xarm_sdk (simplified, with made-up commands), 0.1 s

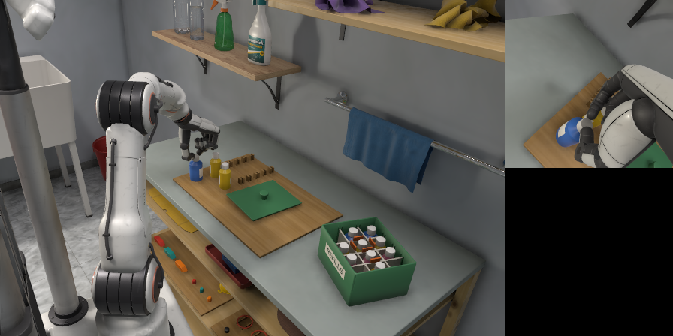R 429 536 95, 0 0 -100, 91 42 0, 5, tips 25 47 155, 26 84 156, 9 61 97, -14 57 87, -30 56 78. Base. Camera -40 -658 787, 44 75 -50, 88 -48 4
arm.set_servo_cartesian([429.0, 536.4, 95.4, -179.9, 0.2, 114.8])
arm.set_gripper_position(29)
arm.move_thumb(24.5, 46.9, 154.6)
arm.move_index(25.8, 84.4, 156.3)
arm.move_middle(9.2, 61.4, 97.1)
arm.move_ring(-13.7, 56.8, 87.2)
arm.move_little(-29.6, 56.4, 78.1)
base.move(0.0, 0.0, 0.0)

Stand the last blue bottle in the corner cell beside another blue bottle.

arm.set_servo_cartesian([429.4, 535.8, 99.4, -179.9, 0.2, 114.8])
arm.set_gripper_position(0)
arm.move_thumb(26.5, 62.9, 147.3)
arm.move_index(28.5, 68.9, 148.1)
arm.move_middle(9.2, 61.5, 93.2)
arm.move_ring(-13.7, 57.8, 83.3)
arm.move_little(-29.6, 57.4, 75.2)
base.move(0.1, -0.2, 0.0)
